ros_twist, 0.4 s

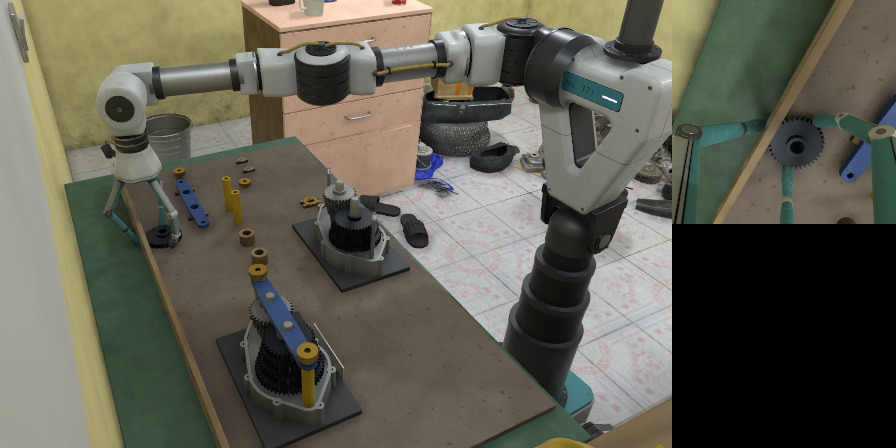R 745 -425 873, -1 0 -100, -100 7 2, 71, tips 0 -32 197, 38 26 199, -39 28 199. Base. Camera 912 560 1563, -42 -70 -57, -86 51 1

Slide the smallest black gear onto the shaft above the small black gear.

twist: {linear: {x: 0.001, y: -0.005, z: -0.001}, angular: {x: -0.01, y: 0.00, z: 0.01}}
gripper: {position: 0.056}
thumb: {thumb_x: 0.000, thumb_y: 0.004, thumb_z: 0.000}
index: {index_x: -0.004, index_y: 0.009, index_z: 0.002}
middle: {middle_x: 0.000, middle_y: 0.000, middle_z: 0.000}
cmd_vel: {linear: {x: -0.001, y: 0.000}, angular: {z: -0.002}}
